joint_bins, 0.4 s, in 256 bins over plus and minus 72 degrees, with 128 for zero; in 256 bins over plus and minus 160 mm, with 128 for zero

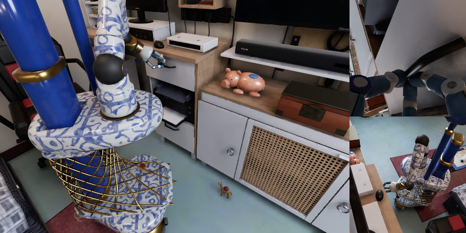R joints -83 33 10 114 -71 60 112, 254 444 786, 76 3 -65, 54 54 65, 3, tips 0 -11 145, 7 7 145, -5 6 145. Torso joints 385. Camera 258 -631 1200, 4 80 -60, 100 -8 -5

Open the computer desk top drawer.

121 121 134 144 132 132 142 0 128 128 128 127 128 128 128 129 128 128
